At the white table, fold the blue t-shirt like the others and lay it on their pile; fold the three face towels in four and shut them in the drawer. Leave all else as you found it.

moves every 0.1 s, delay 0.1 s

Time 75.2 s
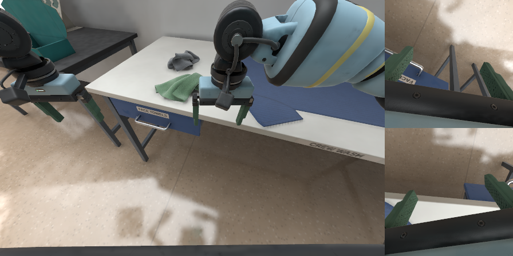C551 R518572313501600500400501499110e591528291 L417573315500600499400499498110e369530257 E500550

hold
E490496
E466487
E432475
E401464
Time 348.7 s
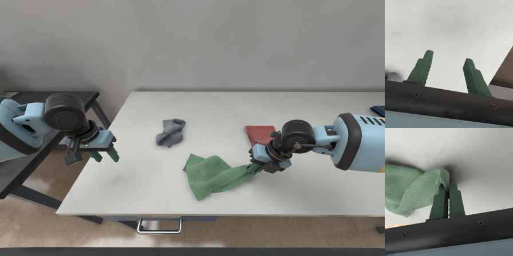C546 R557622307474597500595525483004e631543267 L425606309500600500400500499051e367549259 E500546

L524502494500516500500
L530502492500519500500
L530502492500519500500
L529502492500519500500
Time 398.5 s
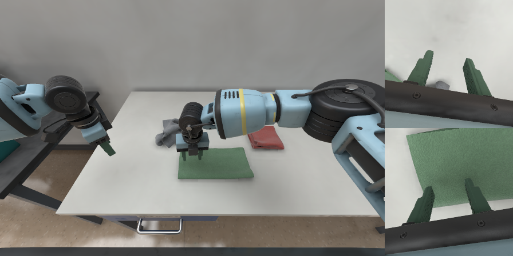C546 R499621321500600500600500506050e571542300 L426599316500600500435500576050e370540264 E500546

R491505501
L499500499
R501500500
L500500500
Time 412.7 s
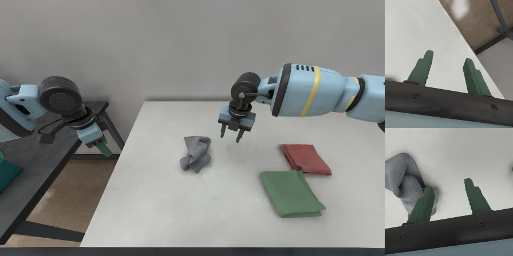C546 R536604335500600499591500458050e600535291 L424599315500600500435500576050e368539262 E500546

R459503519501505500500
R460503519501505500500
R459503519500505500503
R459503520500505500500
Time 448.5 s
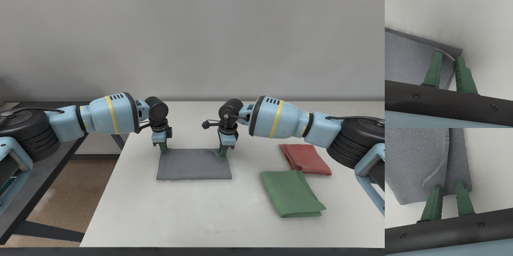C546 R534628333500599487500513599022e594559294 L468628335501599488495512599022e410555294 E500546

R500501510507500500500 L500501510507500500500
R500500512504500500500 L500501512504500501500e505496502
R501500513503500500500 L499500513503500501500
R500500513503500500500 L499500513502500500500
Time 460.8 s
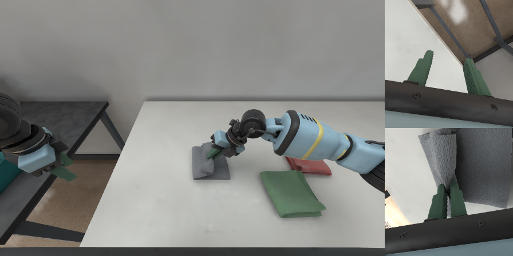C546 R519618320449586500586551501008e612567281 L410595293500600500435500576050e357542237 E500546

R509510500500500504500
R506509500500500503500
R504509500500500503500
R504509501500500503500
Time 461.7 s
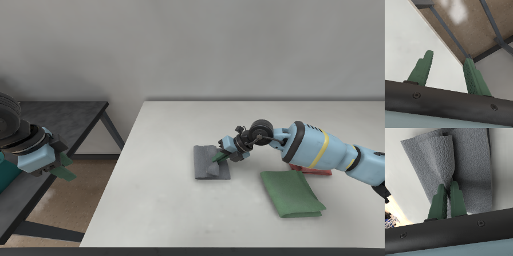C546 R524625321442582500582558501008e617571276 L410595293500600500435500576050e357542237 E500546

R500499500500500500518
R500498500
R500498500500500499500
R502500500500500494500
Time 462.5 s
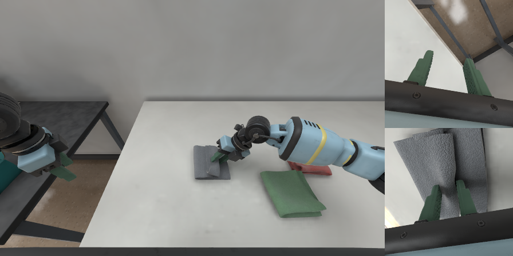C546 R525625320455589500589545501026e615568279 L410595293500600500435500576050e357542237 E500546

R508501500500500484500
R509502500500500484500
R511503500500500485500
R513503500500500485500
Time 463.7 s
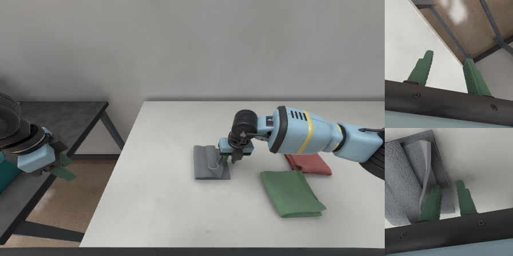C546 R539626321498600500600502501026e608559286 L410595293500600500435500576050e357542237 E500546

R506481500500498499514
R505475500500497500500
R506476499500496500500
R514481494500492500500
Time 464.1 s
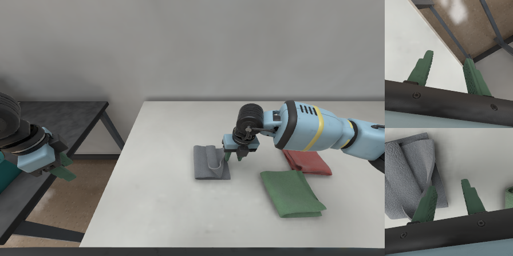C546 R542619321500600500600500504040e611556285 L410595293500600500435500576050e357542237 E500546

R523484489500487500500
R528485486500485500500
R528485486500484500504
R527486486500484500500
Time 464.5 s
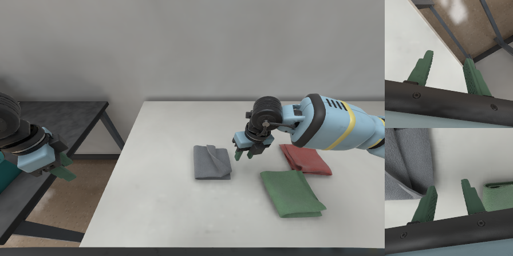C546 R551612317500600501598500520040e618552280 L409595293500600500435500576050e357542237 E500546

R528485486500484500500
R528485487500484500500e520489477
R527486486499484499503
R527486486500484499500
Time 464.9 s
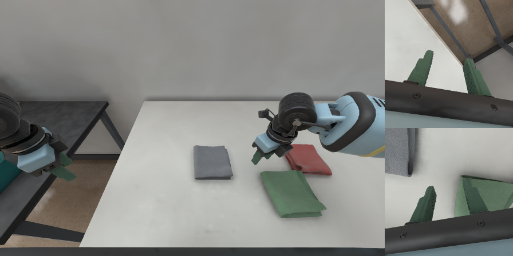C546 R563605311499600501590500543044e628548270 L410595293500600500435500576050e357542237 E500546

R527485486500484500500
R528485487500484500500
R528485486500484500503
R527485486500484500500
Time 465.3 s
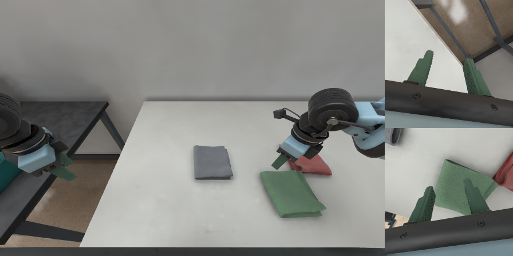C546 R575599305500600501577500563047e636546258 L410595293500600500435500576050e357542237 E500546

R526487487499485499500
R516492492499491499500
R506497497500497500500
R500500500
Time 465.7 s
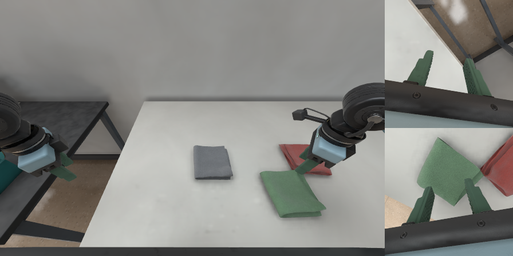C546 R584594300500600500563500577050e641544248 L409595293500600500435500576050e357542237 E500546

hold
R500501500500499500500 L503501501
R501504500500496502500 L519504506500503500500
R502508501501493504500 L537508512500507500500e513491538
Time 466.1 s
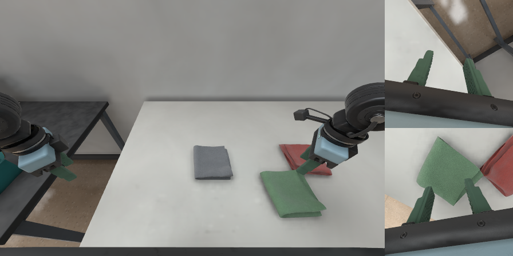C546 R585594300500600500563500578050e642544248 L410595293500600500435500576050e357542237 E500546

R503510501501491504500 L547509515500509500500e519491546
R503511500502491504500 L547508515500508500500e522495546
R502510500502491505500 L547510514500508500500e526497546
R503510500502491505500 L547510514500509500500e528499544
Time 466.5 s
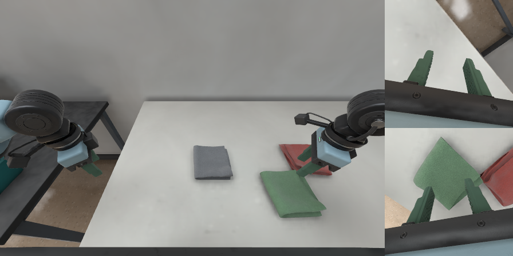C546 R585598300494600502553502585050e643546244 L427598299500600500444500583050e364539255 E500546

R503510500502490505500 L547509514500509500500e530500541
R503510500501490505500 L547509514500508500500e535501540
R503509500501491504500 L546509514501508499500e537502536
R502510500501491504503 L546510514501509499503e538503533
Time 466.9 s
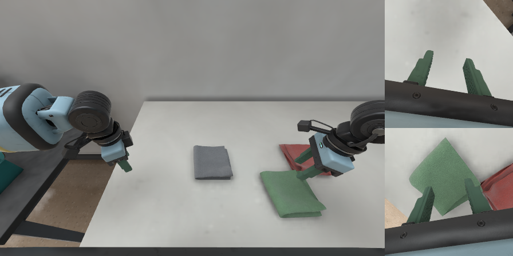C546 R587602300486599502540503592050e644547240 L447602305499600499455500589050e378539274 E500546

R502510500502491505500 L546509514500509499500e540502530
R503510500502491505500 L547509514500508500500
R503510500502491505500 L547509515501508500500
R502510500501491505500 L546511514500508500500
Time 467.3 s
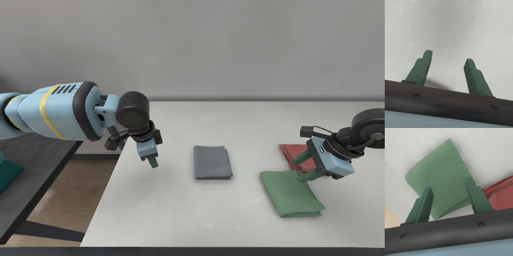C546 R588607300479598502527504596053e645547237 L468607312500600500467500594053e396541288 E500546

R502509499501491504500 L546509514500509499500
R503510500502491504500 L546509514501509499500
R503510500502490505500 L547509515501508500500e547505513
R503510499501490505500 L547509514500508500500e548505510
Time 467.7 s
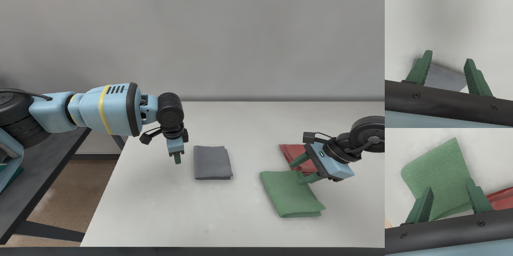C546 R589611300473596501513503599053e645548235 L487611318500600500479500598053e415545296 E500546

R503510499502491505500 L547509514500509500500e550507507
R502509500502491504500 L546510514501509499500e548508503
R502509500501491504500 L546510515501508499500
R502509500501491504500 L543509514501508500500
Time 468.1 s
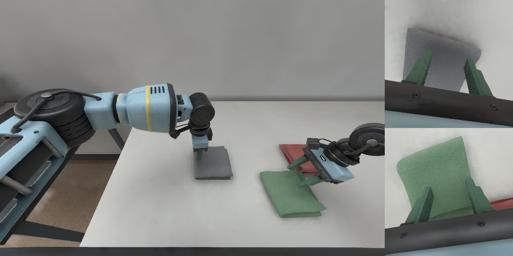C546 R590616300466594498497501600053e645549235 L510616325500600500493500600053e441548299 E500546

R502507499501495503500 L527506508
hold
R499499500500500500500
R499499500
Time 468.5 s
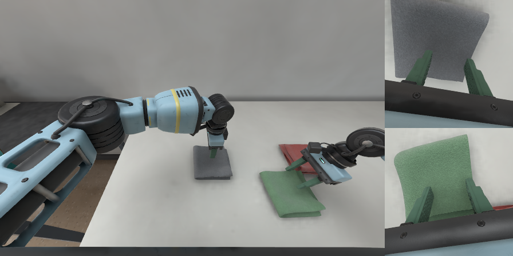C546 R591618299462593497490500600053e645550234 L519618328499600500499500600053e449550298 E500546

L500500501
hold
R501500500
hold
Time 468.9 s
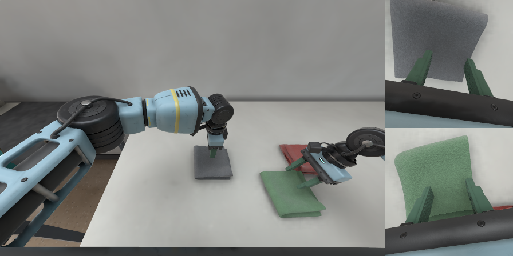C546 R591618299463593496490500600053e645550234 L519618328500600500499500600053e449550299 E500546

hold
R500507498500501500500 L500507499
R500513496500502500500 L500514497
R499516495500502500500 L500518496
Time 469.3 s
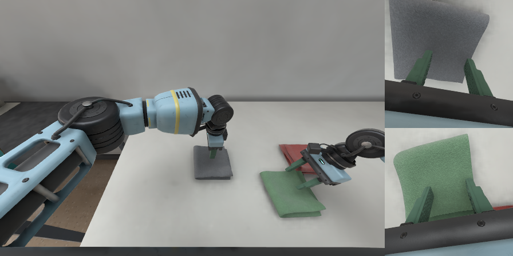C546 R591620299463593497491500600053e645550234 L519620328500600500499500600053e449551299 E500546

R499515495500502500500 L500517497
R499515495500502500500 L500517497
R500515496500502500500 L500515497
R500509498 L500510498
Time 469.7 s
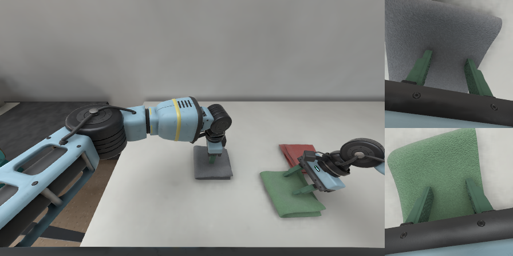C546 R591626297463593498494500600053e646551233 L519627326500600500499500600053e450555298 E500546

R500503499500501500500
hold
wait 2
R500502500
R500504500
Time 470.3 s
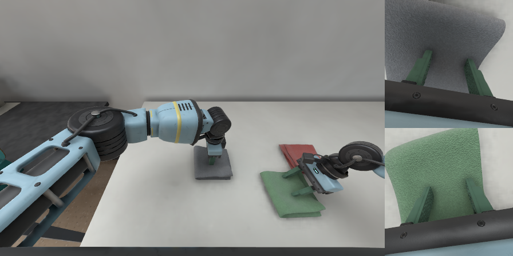C546 R591628296462593498495500600053e646551233 L519628326500600500499500600053e450556298 E500546

hold
hold
hold
R499502495 L498501494
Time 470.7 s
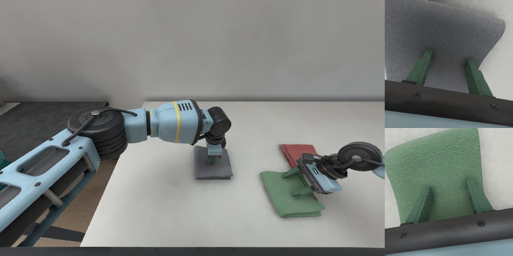C546 R591628297462593499495500600053e646551234 L519628326500600501499499600053e450556298 E500546

R499502492 L497501489e493496502
R499502490 L496501488
R500502490 L496502488
R500502489 L497502488
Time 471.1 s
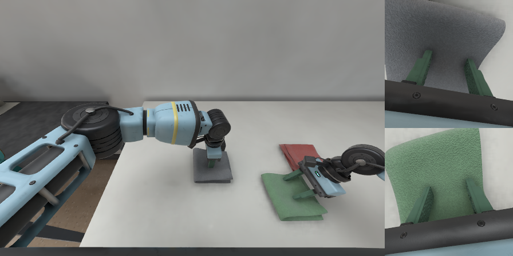C546 R590628293462593499495499600053e646550230 L518628322500600501499499600053e447555298 E500546

R500503489 L497502487
R499503490 L496501487
R499502490 L496501488
R499502489 L496502488
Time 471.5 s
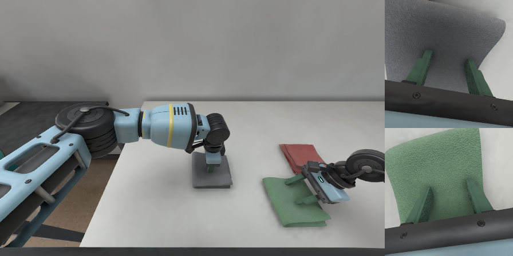C546 R590628290462593499495499600053e647550228 L517628317500600501499499600053e445555299 E500546

R499503490 L496502488
R500503493
hold
L499502499
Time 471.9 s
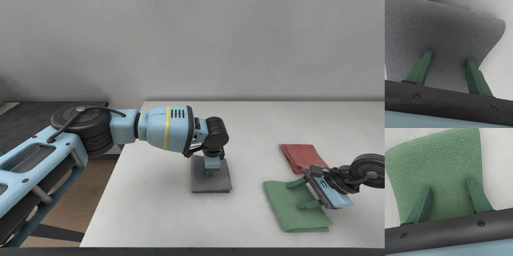C546 R590628286462593499495499600053e647549225 L516628314500600501499499600053e443555299 E500546

hold
L499502498
R500502495 L497502491
R500502490 L495502483
R499502488 L493502478e492496501
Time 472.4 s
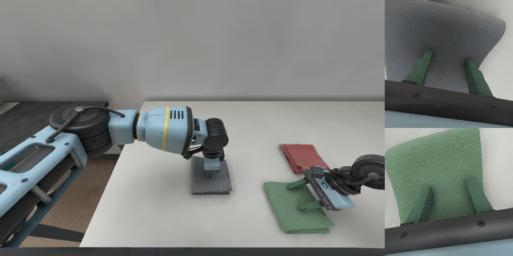C546 R590628285462593499495500600053e647549225 L515628311500600501499499600053e442555299 E500546

R499503488 L493502478
R499503488 L493502479
R499502488 L494502478
R499502488 L494502478
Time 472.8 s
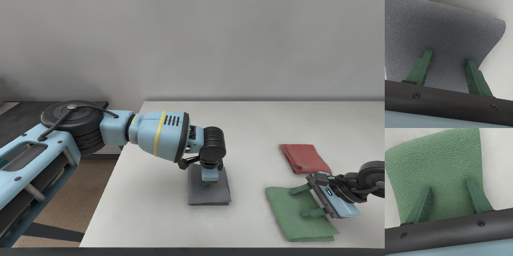C546 R590628281462593499495499600053e647547221 L513628302500600501499499600053e439553299 E500546

R500503488 L493502477
R499503488 L493502478
R499502488 L493502478
R499502488 L493502477
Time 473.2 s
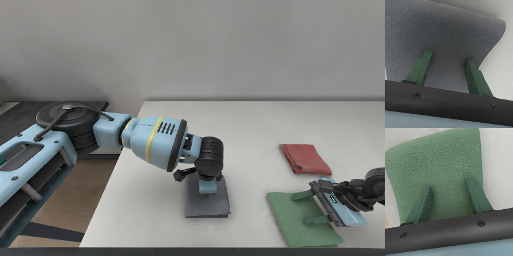C546 R589628276462593499495499600053e647546217 L510628293500600501499499600053e436553299 E500546

R499503488 L493502477
R500503488 L494502478
R499503488 L494502478e499499500
R499503488e499500490 L493502478e498498500
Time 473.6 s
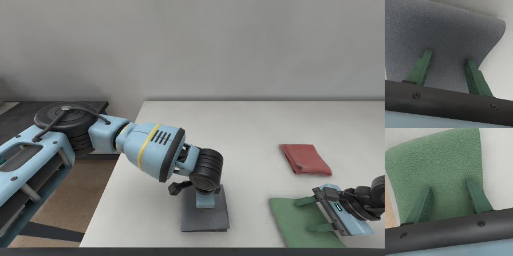C546 R589628271462593499495499600053e647544213 L508628283500600501499499600053e435554299 E500546

R499502488 L493502479
R499502488 L493503478
R500503488 L493502478
R500503488 L493502477
